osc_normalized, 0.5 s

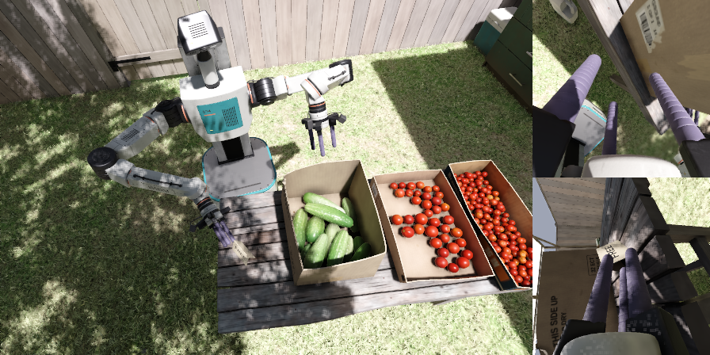R 741 -73 31, 88 34 -33, 11 -83 -54, 23. L 509 381 157, 50 4 -87, 81 -38 45, 81. Camera 1135 69 998, -55 6 -83, 23 97 -9

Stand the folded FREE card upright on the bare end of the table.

[-0.306, -0.197, 0.285, 0.001, -0.002, -0.005, -0.55, -0.001, -0.002, 0.001, 0.000, 0.000, 0.000, -0.40]
